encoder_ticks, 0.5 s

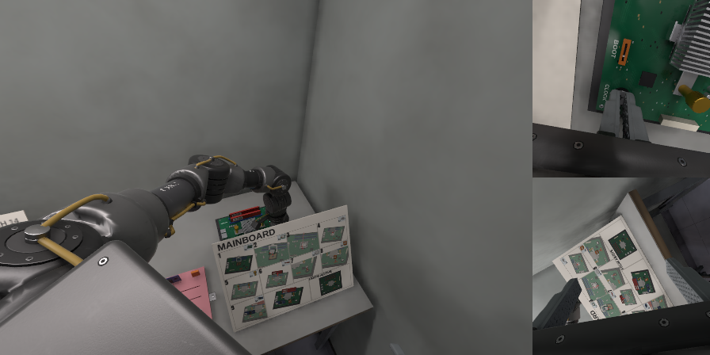R joints -23 34 -34 132 0 -34 -65, 327 -128 980, 67 53 -51, -51 -16 -84, 110. L joints 60 26 -91 54 -62 -13 78, 555 304 834, 0 0 -100, 59 81 0, 6. Torso joints 924. Base. Head 34 43. Camera 117 46 1624, 60 41 -69, 57 -82 0
1784,2436,1662,3547,2044,1659,1309,110,2727,2347,1017,2660,1339,1901,2936,6,924,0,0,2048,2440,2542

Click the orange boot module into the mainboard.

1784,2434,1662,3547,2045,1658,1306,110,2746,2485,1065,2909,1251,1850,3038,20,924,0,0,2048,2440,2542
